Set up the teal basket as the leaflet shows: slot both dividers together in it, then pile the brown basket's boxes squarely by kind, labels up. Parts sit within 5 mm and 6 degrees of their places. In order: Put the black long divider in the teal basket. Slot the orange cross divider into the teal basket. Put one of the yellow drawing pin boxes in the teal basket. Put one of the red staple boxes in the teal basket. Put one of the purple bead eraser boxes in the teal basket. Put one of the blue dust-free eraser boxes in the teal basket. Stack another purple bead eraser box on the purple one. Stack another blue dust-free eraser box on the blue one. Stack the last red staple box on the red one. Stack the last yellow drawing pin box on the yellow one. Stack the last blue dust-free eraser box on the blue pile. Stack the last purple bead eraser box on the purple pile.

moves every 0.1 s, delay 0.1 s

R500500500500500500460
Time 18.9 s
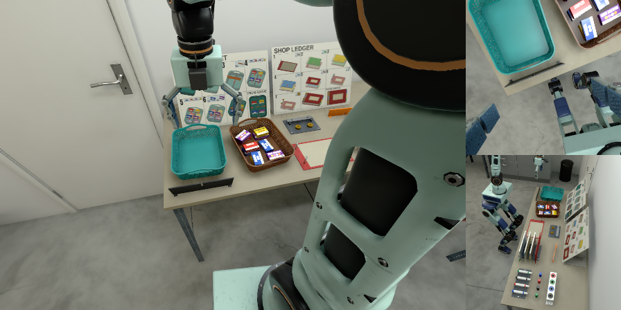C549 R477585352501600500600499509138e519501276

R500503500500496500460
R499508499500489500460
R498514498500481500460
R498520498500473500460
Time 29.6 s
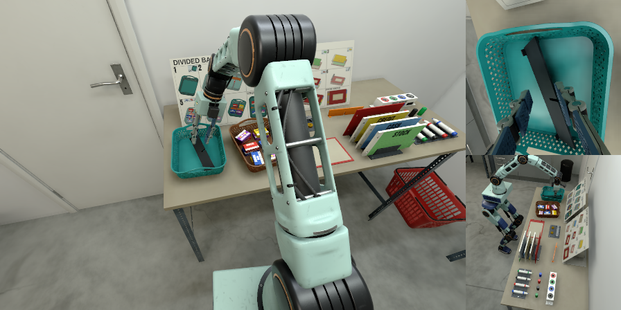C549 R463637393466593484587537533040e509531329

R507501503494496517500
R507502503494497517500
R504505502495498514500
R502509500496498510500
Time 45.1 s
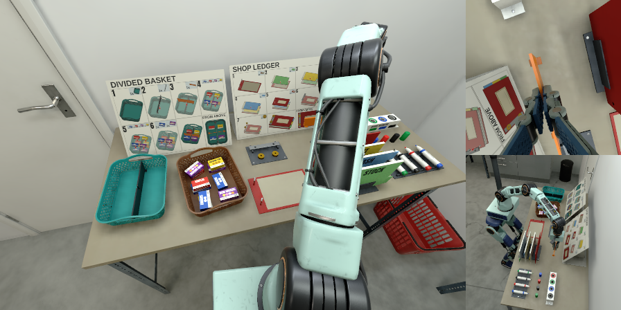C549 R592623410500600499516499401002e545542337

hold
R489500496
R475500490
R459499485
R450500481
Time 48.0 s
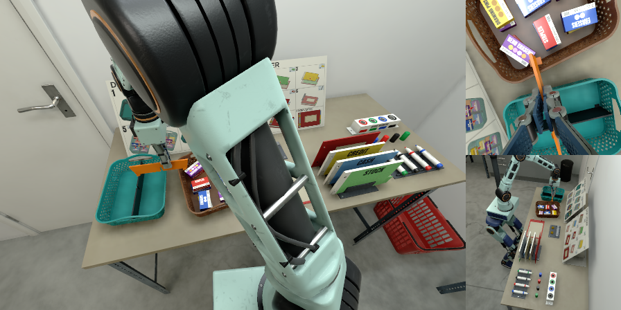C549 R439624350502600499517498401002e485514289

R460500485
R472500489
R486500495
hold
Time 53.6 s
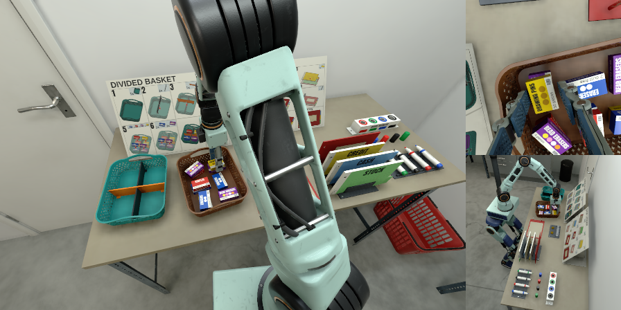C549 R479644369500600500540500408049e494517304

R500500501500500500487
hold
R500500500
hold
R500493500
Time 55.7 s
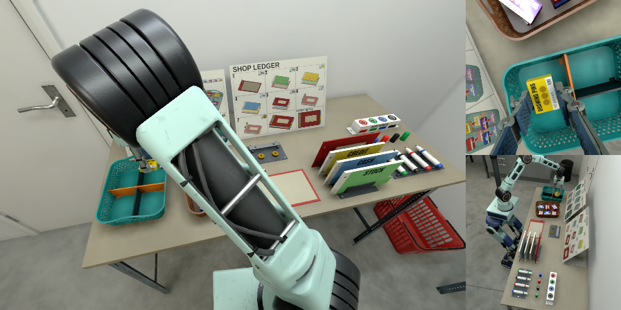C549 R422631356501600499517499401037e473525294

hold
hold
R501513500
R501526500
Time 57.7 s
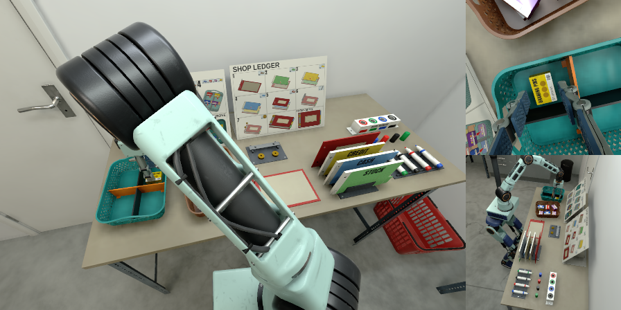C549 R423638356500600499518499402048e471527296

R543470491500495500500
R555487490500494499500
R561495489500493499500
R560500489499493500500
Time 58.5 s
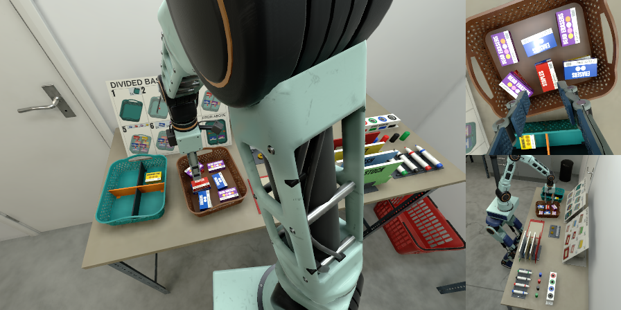C549 R465628349499600500534500406048e499507286

R505507499
R501502500
R500500500
hold
R499506500500500499493
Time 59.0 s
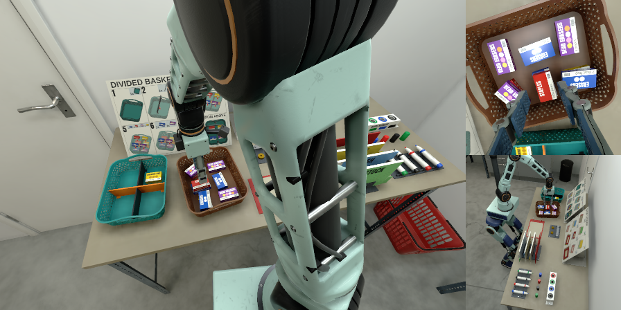C549 R468631348500600500535500406048e500507286

R498516499
R498523499499500499500
R499524499
R499520500
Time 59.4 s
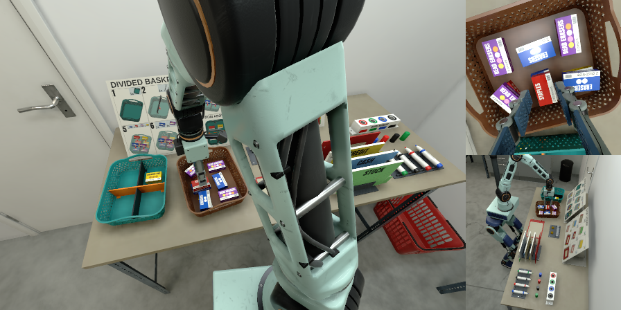C549 R467637348501600499535499406041e496509289

R500516500
R500510500
hold
R500501500
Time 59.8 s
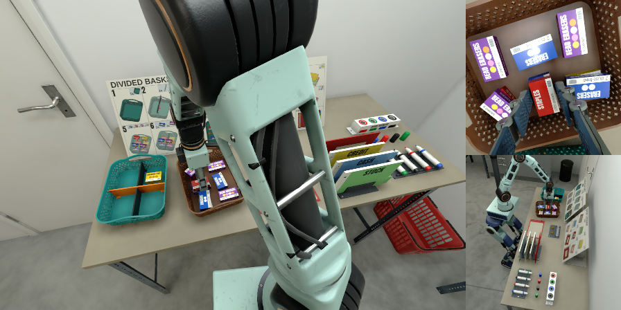C549 R467644348501600498535498406041e493512292

R500500500
hold
hold
R500500500500500500490
hold
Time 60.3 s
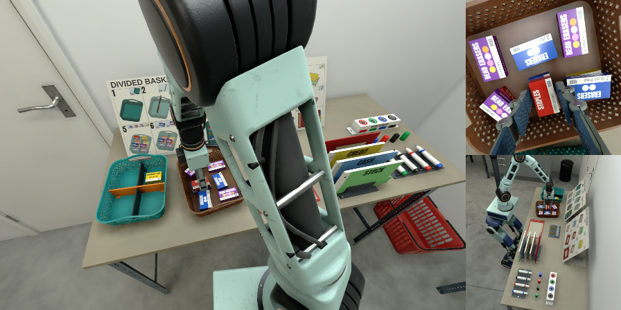C549 R467644348501600499535498406041e493512292

hold
hold
R500498500
R500487500
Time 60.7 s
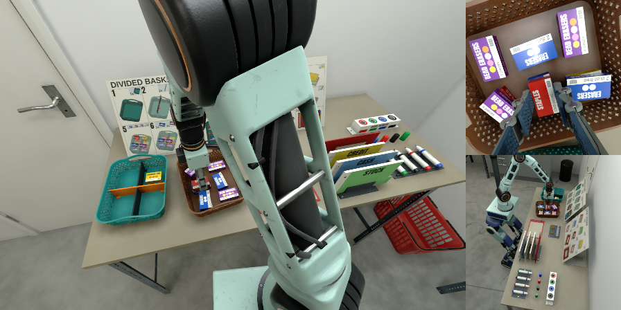C549 R467644348501600499535498406033e493512292

R498473501
R486461501500501500500
R472457502500502500500
R456471503500504500500
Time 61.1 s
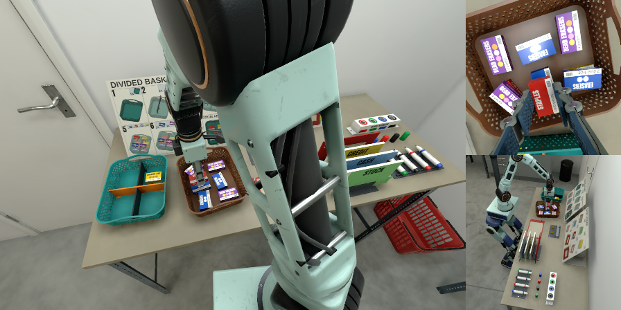C549 R465634348501600499534499406033e496509288

R443488505500505500500
R435499505500505500500
R437501505500505500500
R437500505500505501500
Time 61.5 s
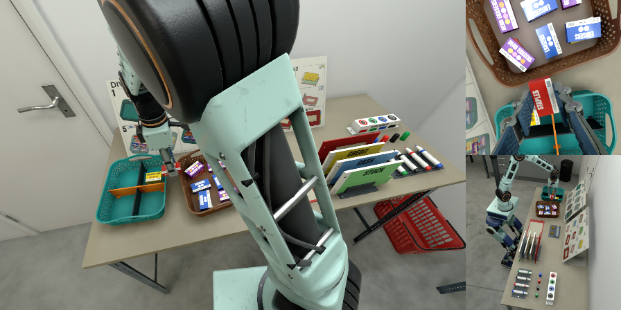C549 R442626350501600499528499404033e487513288

R437501505500505501500e463527507
R437502505501505501500
R443504504501504501500
R458509503500503502500
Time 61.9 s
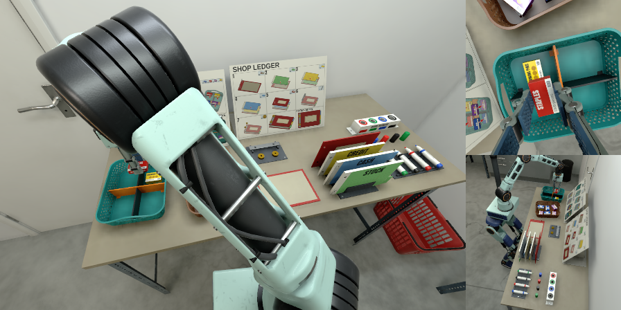C549 R415626352502600499520499402033e471525292

R475513502
R490509502501501501500
R497503501
hold
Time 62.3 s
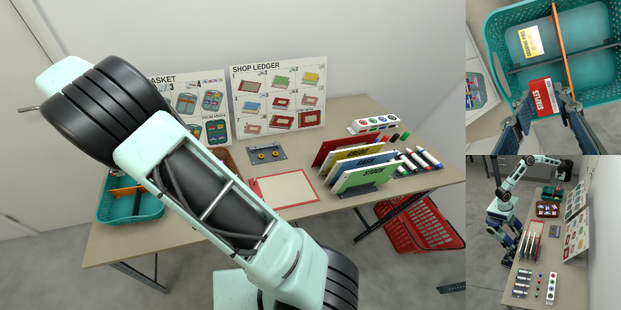C549 R402631353501600499517499401033e463534295

hold
R501512501500500501500
R501526501
R501535501
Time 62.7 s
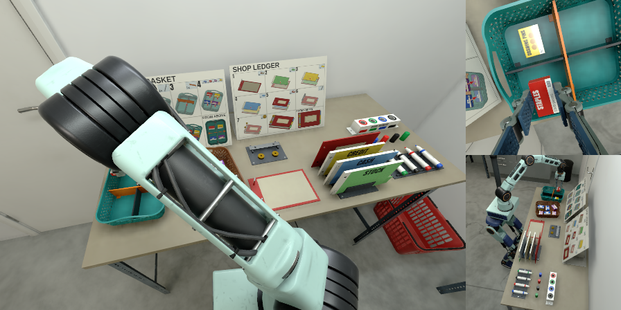C549 R402632353500600500517500401033e462535295

R500536500
R500528500
R500518500
R500507500500499501500
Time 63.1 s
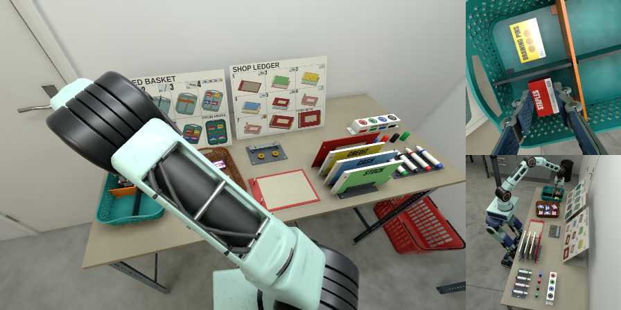C549 R402647353500600499517499401033e460540297

hold
R500500500500500500500
hold
R500500500500500500516
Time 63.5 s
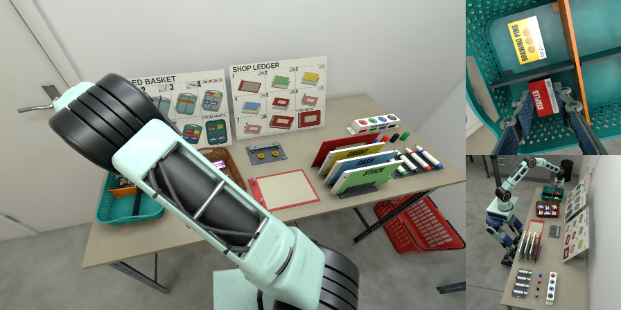C549 R402649353499600499517500402033e459540298

hold
hold
hold
R500498500
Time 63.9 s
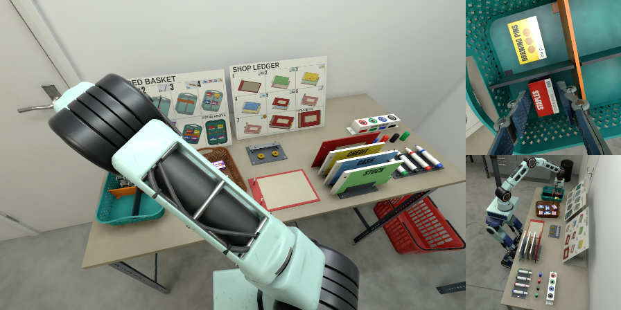C549 R402649353499600499517500402049e459540298

R500486500
R501471500
R508457502500497500500
R519451504500493499500
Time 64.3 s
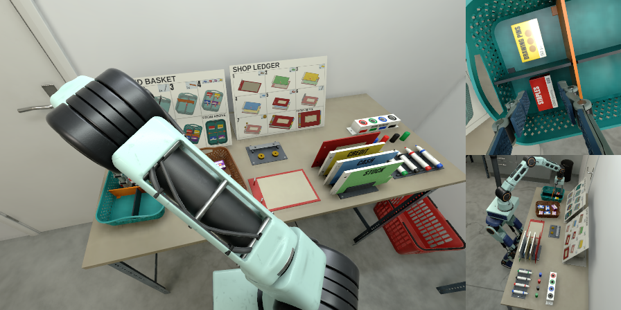C549 R402643353499600500517500402049e461537297

R535464506500488499500
R548483508499483500500
R556494510499481500500
R556498510500481499500
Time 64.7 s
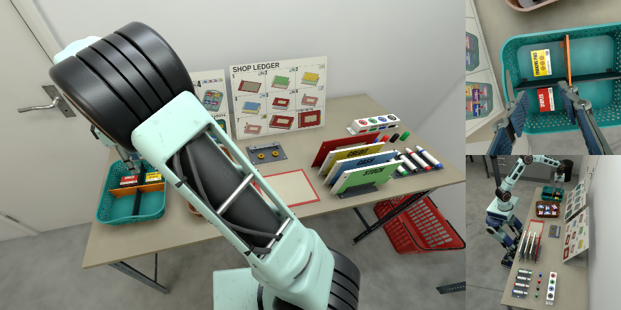C549 R416627356499600499535500406049e472525296

R555500509500480499500
R556501509500480499500
R556502509500481499500
R551504508500482499500
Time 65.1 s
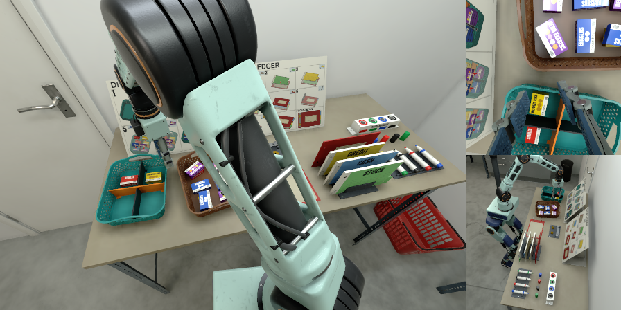C549 R441627360499600499561500421049e486516296

R539509507500486499500
R523513504500492499500
R510510501
R502503500500499499500
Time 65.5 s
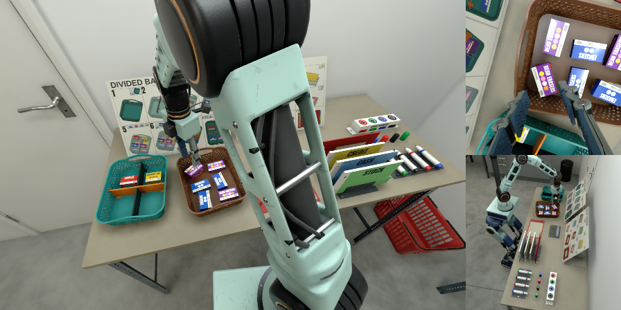C549 R458631363500600499576500435049e494513297

R500500500
hold
hold
hold
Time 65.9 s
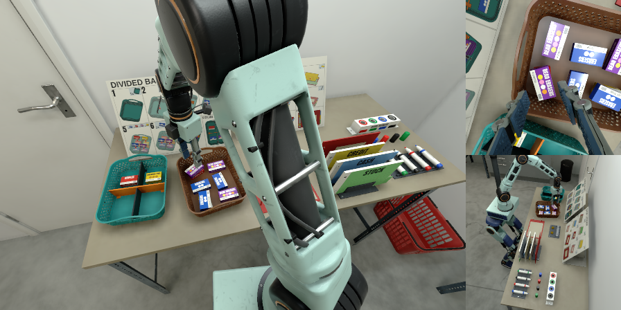C549 R459631363501600499577499436049e493514298

R500510500500500500497
R501521500499500501500
R501525500
R500522500
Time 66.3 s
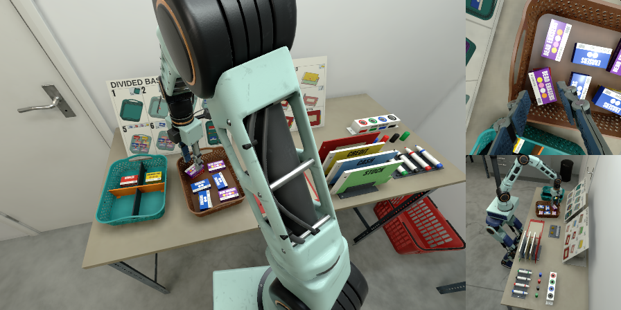C549 R459637363500600498576499436046e492515300

R499517500
R500513500
R500507500
hold
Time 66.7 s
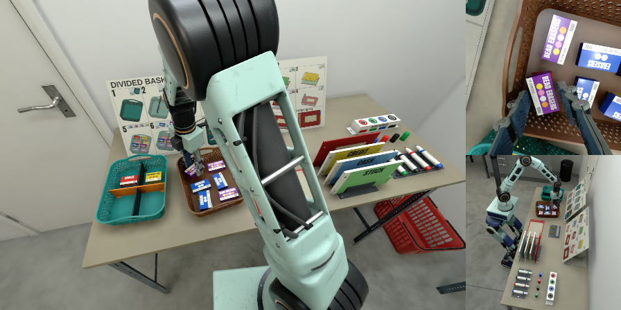C549 R459644363500600498577499436046e490518303

hold
R500500500500500500487
hold
hold
hold
